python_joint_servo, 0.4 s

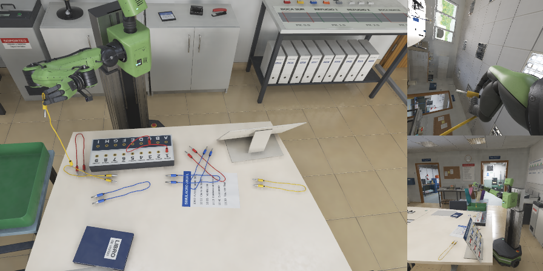R joints 23 97 123 -94 16, 395 -585 601, -9 -99 -9, 79 -13 60, 2, tips 18 34 106, 18 56 108, 7 45 63, -10 43 56. Torso joints 632. Base. Camera 1268 -708 1358, -42 48 -77, 68 73 8
arm.servo_j([0.404, 1.689, 2.148, -1.645, 0.280])
arm.gripper.move(0.002)
arm.move_thumb(0.018, 0.034, 0.106)
arm.move_index(0.018, 0.056, 0.108)
arm.move_middle(0.007, 0.045, 0.063)
arm.move_ring(-0.010, 0.043, 0.056)
torso.move(0.632)
base.move(0.000, 0.000, 0.000)

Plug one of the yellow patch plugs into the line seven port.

arm.servo_j([0.405, 1.688, 2.148, -1.645, 0.279])
arm.gripper.move(0.000)
arm.move_thumb(0.018, 0.044, 0.101)
arm.move_index(0.021, 0.047, 0.103)
